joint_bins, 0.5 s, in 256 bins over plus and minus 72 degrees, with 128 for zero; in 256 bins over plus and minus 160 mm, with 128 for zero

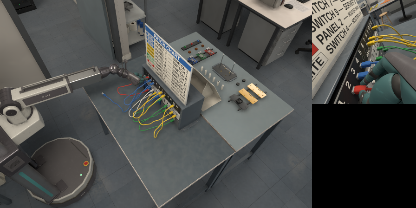R joints 21 88 181 -53 -41 141, 809 -390 210, 87 -23 -43, -31 -94 -13, 0, tips 10 44 119, 16 66 123, 7 32 70, -8 29 64, -17 31 56. Torso joints 704. Base. Camera 29 -1194 1400, 44 40 -80, 67 -74 0

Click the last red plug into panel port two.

128 128 129 128 128 127 0 128 128 128 128 128 128 128 128 128 128 128 128 128 128 128 128 128 128 128
